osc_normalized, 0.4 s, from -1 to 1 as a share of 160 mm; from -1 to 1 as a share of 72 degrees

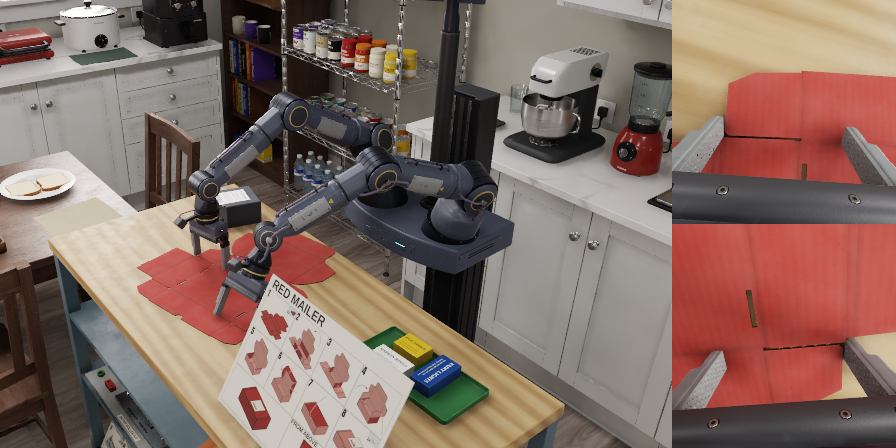R 632 -236 14, -1 2 -100, 16 -99 -2, 110. L 748 57 18, 50 4 -86, 14 -99 4, 110. Base. Camera 1496 1283 1075, -58 -66 -48, -76 65 2

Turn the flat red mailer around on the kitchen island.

[-0.048, 0.191, 0.002, 0.002, 0.001, 0.122, -1.00, -0.329, 0.278, -0.002, -0.028, 0.080, 0.123, -1.00, 0.000, 0.000, 0.000]
